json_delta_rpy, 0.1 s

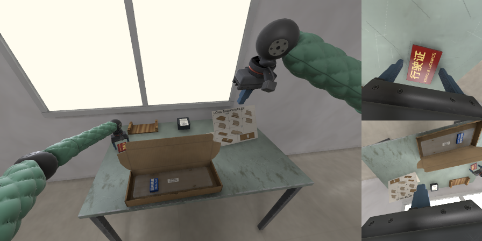R 573 -302 1439, 34 0 -94, -2 100 -1, 0. L 999 355 880, 0 0 -100, -36 93 0, 92. Base. Camera 154 -14 1650, 83 -11 -55, -14 -99 0

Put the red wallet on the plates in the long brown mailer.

{"left": {"position": {"x": -0.2, "y": 0.1, "z": -1.0}, "rotation": {"roll": 0.0, "pitch": 0.1, "yaw": -0.2}, "grip": 0.81}}
